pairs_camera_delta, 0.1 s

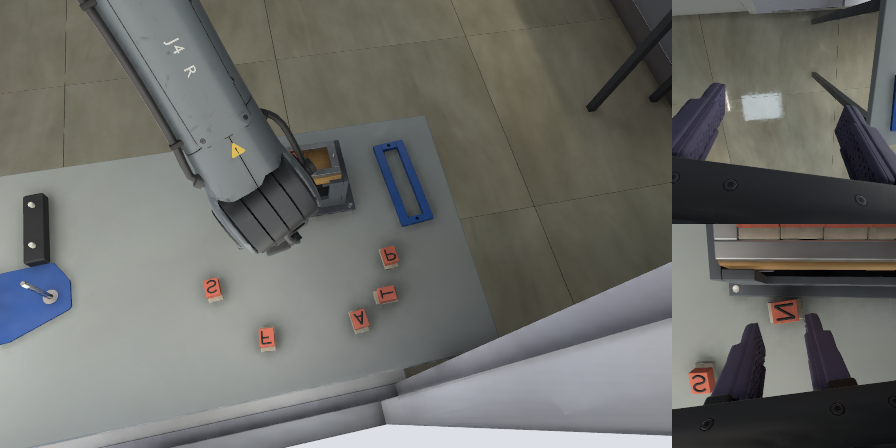R -105 4 697, -16 10 98, 92 -34 19, 36. L 486 -129 523, -11 53 84, -99 -8 -8, 94. Base. Camera 1536, 5 -39 -92

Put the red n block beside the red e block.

R: position x=+0 y=+0 z=+0 rotation rx=-0.2 ry=+0.1 rz=+0.0 | L: position x=+0 y=+0 z=+0 | base forward=+0 left=+0 turn_left=+0.0
